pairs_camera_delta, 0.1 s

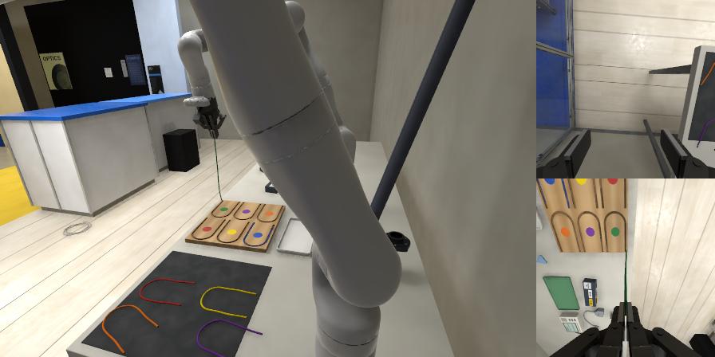R -208 -178 1056, 12 77 63, -97 -6 25, 2. L -318 242 227, 4 93 36, 21 -36 91, 85. Camera 524, -4 -93 -36

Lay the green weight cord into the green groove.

R: position x=-4 y=+22 z=-12 rotation rx=+0.0 ry=-0.1 rz=-0.1 grip=-2
